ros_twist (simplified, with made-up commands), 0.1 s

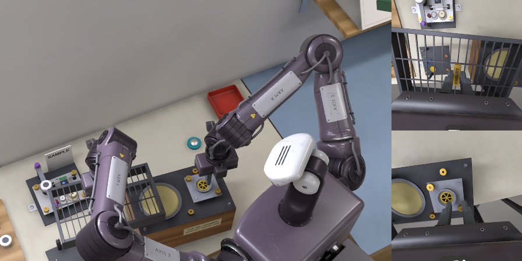R 349 -63 204, 0 0 -100, -44 -90 0, 21. L 485 216 245, 0 0 -100, -41 -91 0, 14. Base. Camera -234 713 1802, 38 -44 -82, -69 -72 7

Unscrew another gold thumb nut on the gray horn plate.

right_twist: {linear: {x: -0.064, y: 0.006, z: -0.002}, angular: {x: -0.01, y: 0.02, z: -0.05}}
right_gripper: {position: 0.021}
left_twist: {linear: {x: 0.000, y: 0.000, z: 0.000}, angular: {x: 0.00, y: 0.00, z: 0.00}}
left_gripper: {position: 0.000}
cmd_vel: {linear: {x: 0.000, y: 0.000}, angular: {z: 0.00}}
